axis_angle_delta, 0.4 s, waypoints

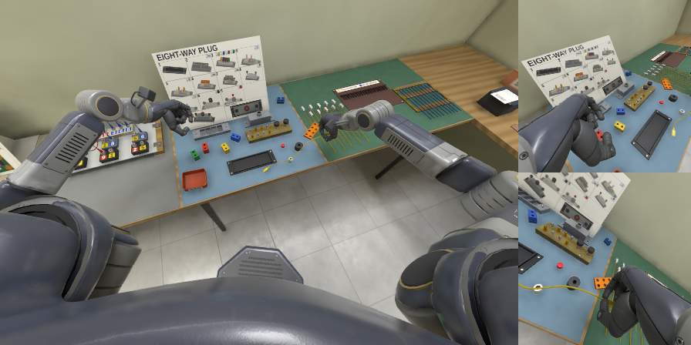R 602 -202 111, 0 5 -100, 93 37 2, 0, tips 18 38 106, 19 53 108, 7 45 63, -10 43 56, -22 42 51. L 506 273 216, -1 -50 -86, -100 1 1, 13, tips 18 -27 107, 18 -67 108, 6 -43 74, -10 -40 66, -22 -39 60. Base. Camera 100 7 665, 49 5 -87, 9 -100 0

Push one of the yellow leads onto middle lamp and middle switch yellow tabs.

right position: -5.1 9.1 12.8; rotation: 0.31 0.11 -0.95 13.9; gripper: 0.0; thumb: 0.0 0.5 -0.2; index: 0.1 -0.6 -0.3; middle: 0.0 -0.1 0.0; ring: 0.0 0.0 0.0; little: 0.0 0.0 0.0
left position: 0.0 0.1 -2.8; rotation: 0.06 -0.72 0.69 0.7; gripper: 1.3; thumb: 0.0 0.0 0.0; index: 0.0 0.0 0.0; middle: 0.0 0.0 0.1; ring: 0.0 0.0 0.0; little: 0.0 0.0 0.0
base: 0.0 0.0 0.0
